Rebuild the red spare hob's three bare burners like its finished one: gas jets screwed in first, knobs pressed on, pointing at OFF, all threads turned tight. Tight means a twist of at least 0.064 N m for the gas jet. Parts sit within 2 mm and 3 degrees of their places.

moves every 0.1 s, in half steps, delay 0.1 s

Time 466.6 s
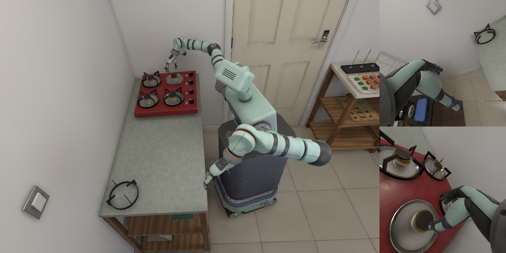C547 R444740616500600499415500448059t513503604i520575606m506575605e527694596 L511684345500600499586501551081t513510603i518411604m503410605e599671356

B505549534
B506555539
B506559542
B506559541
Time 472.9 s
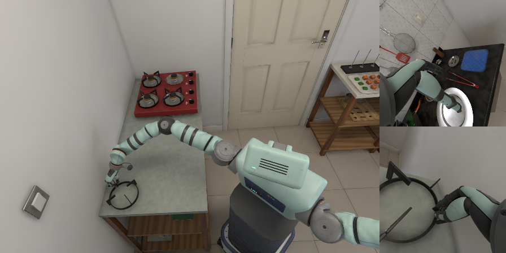C547 R376766391500600500428500431002t513530605i520545606m506544606e457697429 L586685226500600500551500586081t513510603i518411604m503410605e658671280

Rt503526487i496485494m498488492
Rt506538474i494478488m498481486
Rt507541469i494477486m497479484
R502492500t507541469i493476486m496479485
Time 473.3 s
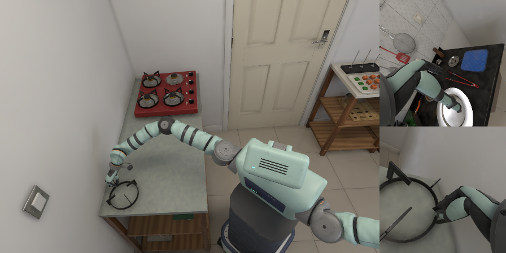C547 R376766391500600500428500431000t513533604i519543605m506543605e457697429 L586685226500600500551500586081t513510603i518411604m503410605e658671280

R502482500i493476486
R504470501
R504454501
R502436500
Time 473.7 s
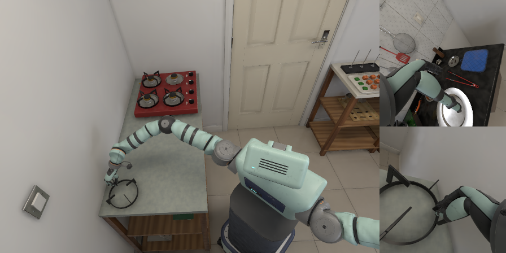C547 R376762391500600500428500431000t513533604i520543606m506543605e457696430 L586685226500600500551500586081t513510603i518411604m503410605e658671280

R502418500
R504406499
R504398499
R502398499
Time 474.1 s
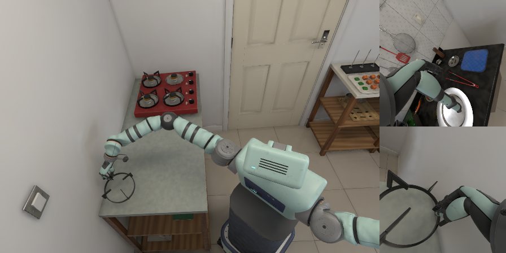C547 R376745391500600500428500431000t513533604i520543606m506543605e460692433 L586685226500600500551500586081t513510603i518411604m503410605e658671280

R502406500
R504420501
R504436499
R502450499
